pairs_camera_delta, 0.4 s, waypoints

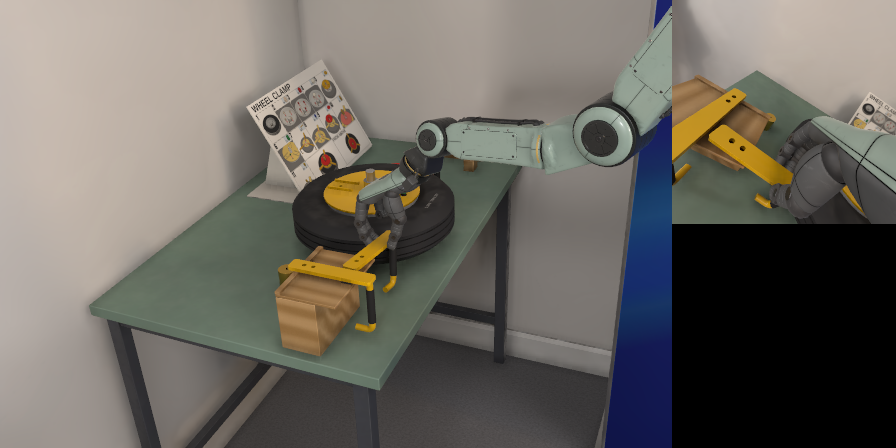R 93 32 1559, 6 91 42, -83 -19 52, 25, tips 20 34 148, 31 78 150, 8 78 150, -14 51 68. Base. Camera 1647, -8 -88 -47

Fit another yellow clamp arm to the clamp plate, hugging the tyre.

position x=-3 y=-33 z=-18 rotation rx=+3.4 ry=+0.1 rz=-1.2 grip=-15 thumb thumb_x=+5 thumb_y=+39 thumb_z=-16 index index_x=-3 index_y=-21 index_z=-7 middle middle_x=-1 middle_y=-19 middle_z=-8 ring ring_x=+0 ring_y=+0 ring_z=+0 | base forward=+0 left=+0 turn_left=+0.0
